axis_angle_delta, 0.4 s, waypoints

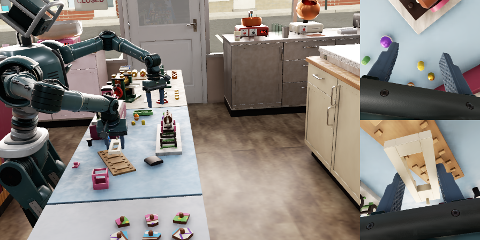R 357 -157 917, -1 37 -93, -100 -2 1, 46. L 511 244 964, 1 0 -100, -80 -61 0, 61. Base. Camera 591 -1632 1508, 2 95 -32, 100 -3 -5

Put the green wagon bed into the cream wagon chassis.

right position: 9.9 7.8 1.3; rotation: -0.09 -0.70 -0.71 0.7; gripper: 4.3
left position: -4.7 12.2 -2.5; rotation: 0.01 0.01 1.00 26.5
base: 0.0 0.0 0.0
